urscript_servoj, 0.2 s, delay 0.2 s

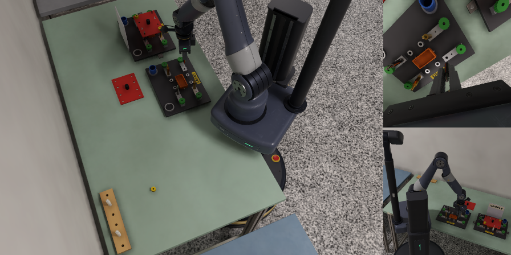R joints 106 37 107 0 36 -53, -43 -359 938, 0 -1 -100, -79 -61 1, 11. Torso joints 584. Base. Camera 800 259 2134, -41 -28 -87, -56 83 -1
servoj([1.8502, 0.6427, 1.8601, 0.0019, 0.6290, -0.9331])
rq_move(230)
set_torso([0.584])
set_base([0.000, 0.000, 0.0000])

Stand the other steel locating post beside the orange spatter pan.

servoj([1.8520, 0.7387, 1.8604, -0.0010, 0.5293, -0.9329])
rq_move(239)
set_base([0.000, 0.000, 0.0005])
